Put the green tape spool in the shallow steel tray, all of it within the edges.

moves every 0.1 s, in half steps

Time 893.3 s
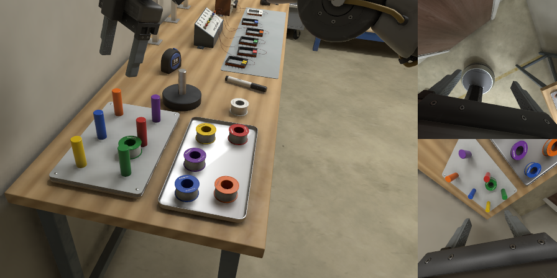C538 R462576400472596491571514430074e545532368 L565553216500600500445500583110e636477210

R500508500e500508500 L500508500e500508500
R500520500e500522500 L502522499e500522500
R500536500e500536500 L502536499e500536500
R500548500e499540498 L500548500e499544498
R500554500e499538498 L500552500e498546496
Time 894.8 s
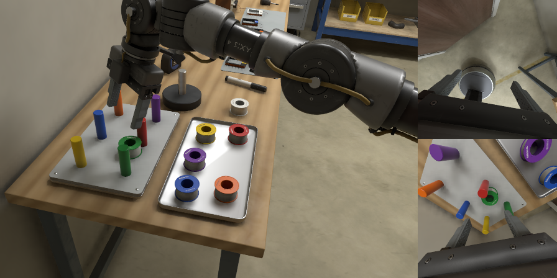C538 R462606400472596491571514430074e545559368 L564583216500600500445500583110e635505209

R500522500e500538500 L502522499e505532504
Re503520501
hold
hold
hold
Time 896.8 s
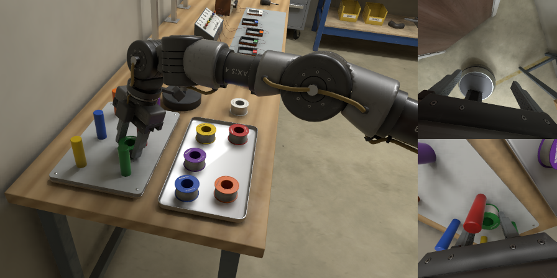C538 R462627400472596491571514431049e546564370 L565585216500600500445500583110e636509210

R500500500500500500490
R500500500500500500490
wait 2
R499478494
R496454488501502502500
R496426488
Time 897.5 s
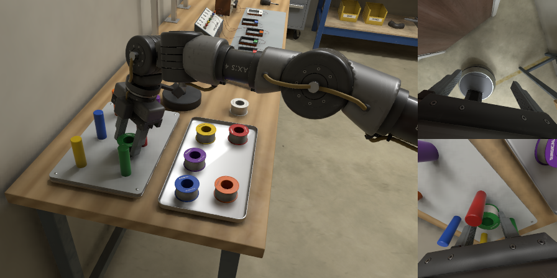C538 R462623399472596491571514431049e546562370 L564585217500600500445500583110e636509210

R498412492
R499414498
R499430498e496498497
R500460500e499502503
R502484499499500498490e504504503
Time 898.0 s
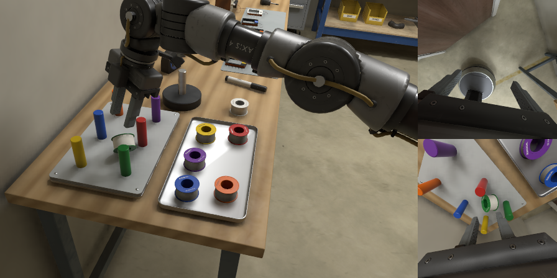C538 R461605398472596492570515431039e546558368 L565585216500600500445500583110e636509210

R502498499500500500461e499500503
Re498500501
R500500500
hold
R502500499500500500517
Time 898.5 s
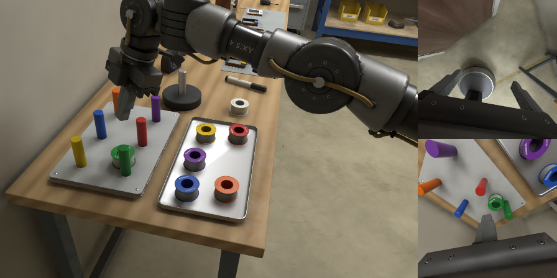C538 R461605398472596491570515431000e546558368 L565585216500600500445500583110e636509210

R500500496506490499500
R499502494515476499534
R497502490520468499500
R497502490520466499531
R498502492521466498500
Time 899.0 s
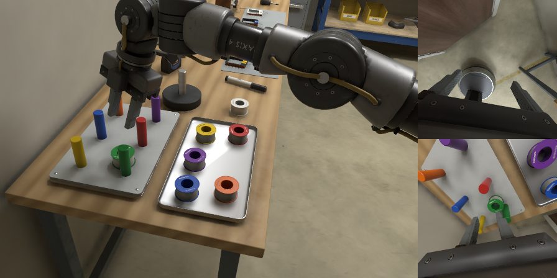C538 R461606397474596497582521447045e546554365 L565585216500600500445500583110e636509210

R498502492521466498516
R499502489521466496500
R499502489521466496514
R498502492520466494500
R499502494520468494500
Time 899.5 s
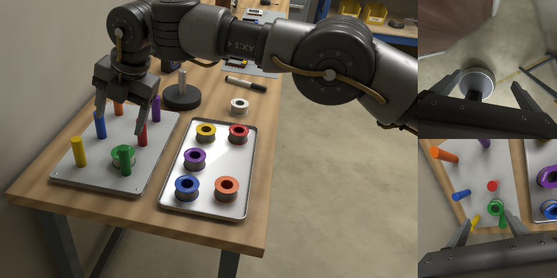C538 R460607395476597507594525478074e545549361 L565585216500600500445500583110e636509210

R499502494520468494500
R499502494519466493500
R499500494519466493500
R498502496519466493500
R498500496520468490500
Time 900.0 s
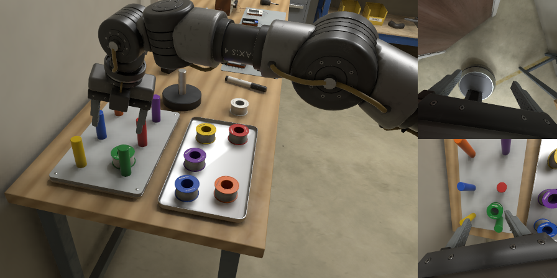C538 R460607393478596517597520511074e544547356 L565585216500600500445500583110e636509210

R501500497519468488500
R501500497519466488500
R502500499517466489500
R502500499517468489500
R500498500516468487500
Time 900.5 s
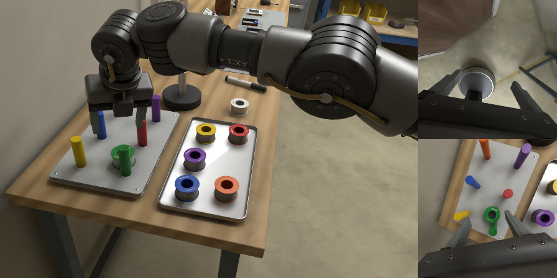C538 R460607393482595526591506540074e542548351 L565585216500600500445500583110e636509210

R501498502513478491500
R501500502
hold
hold
hold
hold
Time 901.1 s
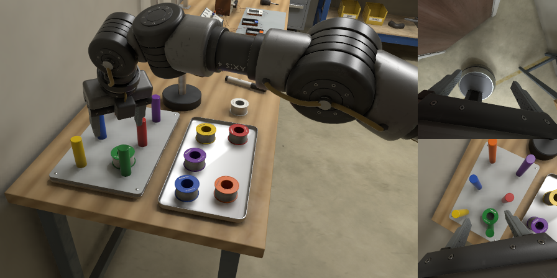C538 R460607393483594530587500549074e542548349 L565585216500600500445500583110e636509210

R500526500
R501552502
R502572504499500498500
R501576502
R501566502
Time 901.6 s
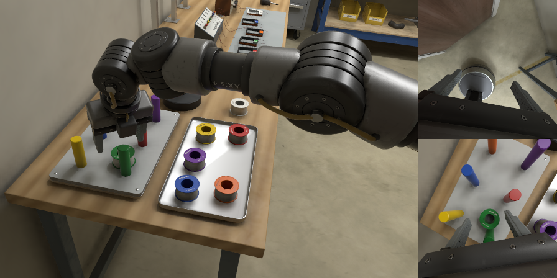C538 R460618394484594530587500549074e540553349 L565585216500600500445500583110e636509210

R502550499500500500460
R502530499500500500460
R500516500498500501460
R501506502500500500460
R500500500501500502460
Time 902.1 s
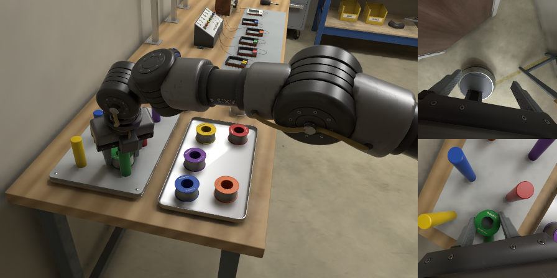C538 R460628394484594529587500549049e539557350 L565585216500600500445500583110e636509210

R500500500500500500490
R500500500500500500490
R500500500500500500490
hold
hold
hold
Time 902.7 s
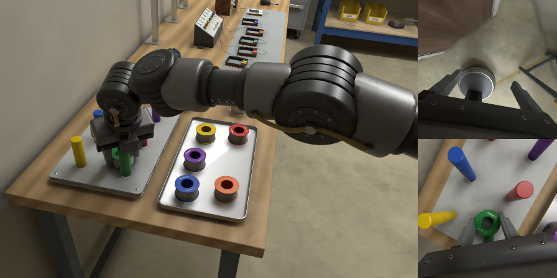C538 R460628394484594530587500549049e539557349 L565585216500600500445500583110e636509210

R499488507
R497474515
R498456517
R497442513
R498432505
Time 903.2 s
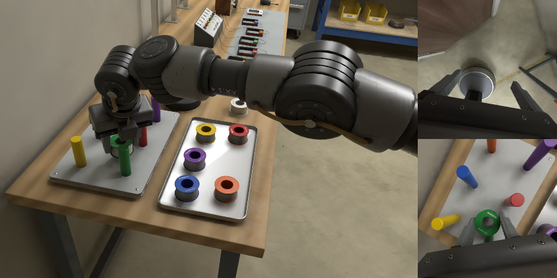C538 R460620396483594529587500549049e540556352 L565585216500600500445500583110e636509210

R501430502
R502436499
R500446500
R500470500
R500488500
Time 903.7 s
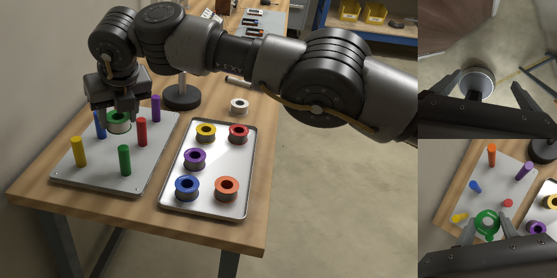C538 R460606397483594529587500549049e542553353 L565585216500600500445500583110e636509210

hold
hold
hold
R529500503501498502500
R560500507
R591496512e537386454
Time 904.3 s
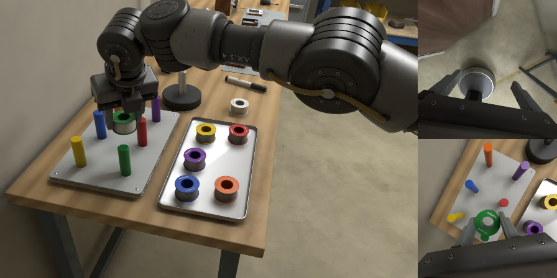C538 R464607397482594529586500550049e544542350 L564585217501600500445501583110e636509210

R608496514e540402455
R617504518e555402481
R617512518499502498500e570406518
R618520516e575420540
R617524514e572436548
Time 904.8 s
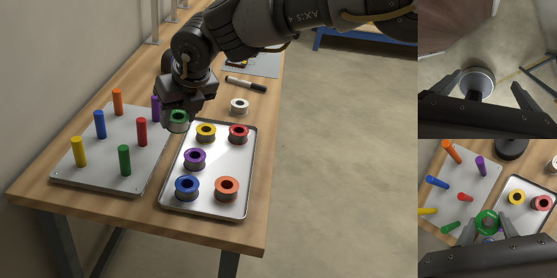C538 R492608402481594530587502550049e559518348 L565585216500600500445500583110e636509210

R615528513e572452557
R611534515e572464571
R594550512e560488582
R573566510e541514589
R540574504e517536577
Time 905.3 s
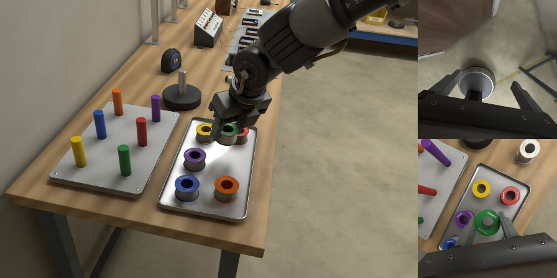C538 R517619405482594530587501550049e575511367 L565584216500600500445500583110e636509210

R516570501e493540551
R504556498e481534525
R502538499e483524511
R501520497e489514505
Re496504502
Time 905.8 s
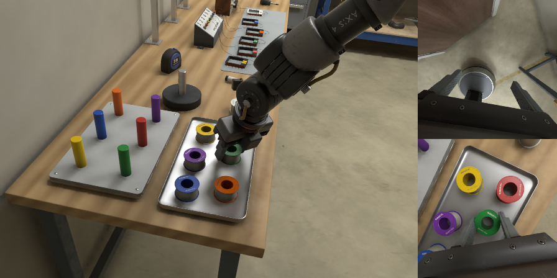C538 R519631405483594530587500550049e573519374 L565585216500600500445500583110e636509210

hold
hold
R500502500500500500519
hold
hold
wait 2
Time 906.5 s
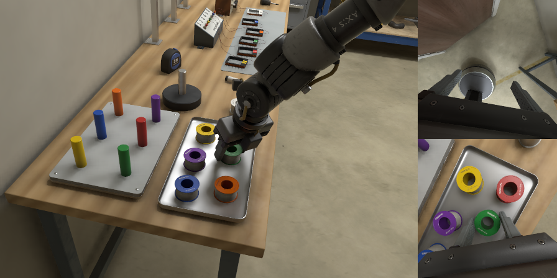C538 R519631405483594530587500550060e573519374 L565585216500600500445500583110e636509210

hold
hold
hold
R500486500
R500460500
R500430500e540468504
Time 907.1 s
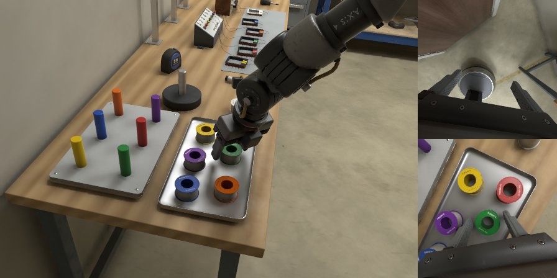C538 R519630405483594530587500550068e574517373 L564585216500600500445500583110e636509210

R500404500e559466519
R500394500e565472525
R500400500e555478519
R502426499e536488513
R500462500e516494505
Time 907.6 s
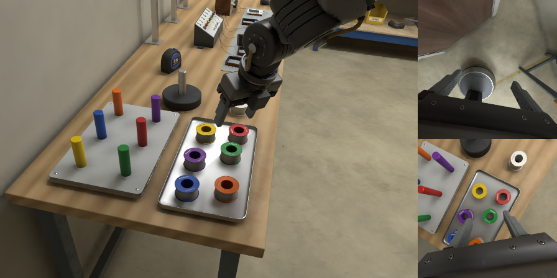C538 R519605405482594530587501550068e588510377 L565585216500600500445500583110e636509210

Re503500501
hold
hold
hold
hold
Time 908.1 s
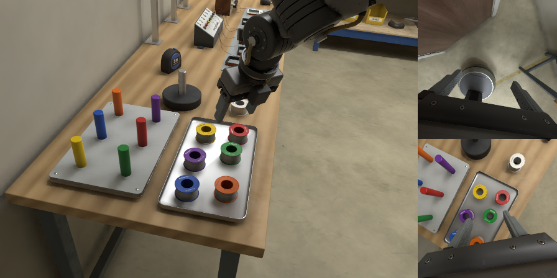C538 R519604405483594530587500550068e588510378 L565585216500600500445500583110e636509210

hold
hold
hold
hold
hold
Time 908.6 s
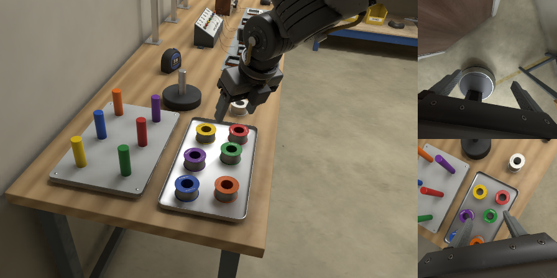C538 R519604405483594530587500550068e588510378 L565585216500600500445500583110e636509210

done
